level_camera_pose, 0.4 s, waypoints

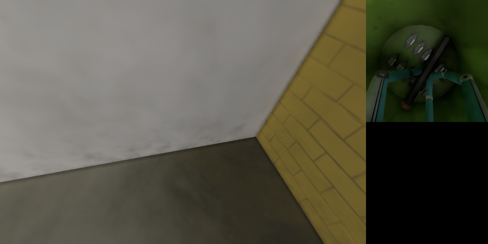R -1686 1536 1394, -5 100 -2, -33 0 94, 13, tips 0 -18 199, 4 9 196, -5 9 196. Base. Camera 1567, 1 75 66, 100 -1 0
R078884598495600498467500594013t500500500i500500500m500500500 B500500500

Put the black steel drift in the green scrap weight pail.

R078885599495600498467500595004t500501498i509499501m492498501
